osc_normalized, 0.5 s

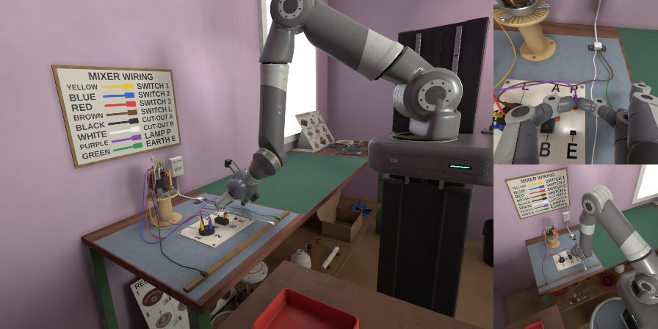R 253 -555 49, 7 -73 -68, -99 -10 1, 3, tips 0 -14 159, 30 106 172, 0 12 160, -30 95 176. Base. Camera 865 135 424, -71 -66 -25, -67 74 -7

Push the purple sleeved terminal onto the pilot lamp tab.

[0.000, 0.007, -0.026, 0.000, 0.000, 0.007, 1.00, 0.000, 0.000, 0.000, 0.000, 0.000, 0.000, 0.000, 0.000, 0.000, 0.000, 0.000, 0.000, 0.000, 0.000, 0.000]
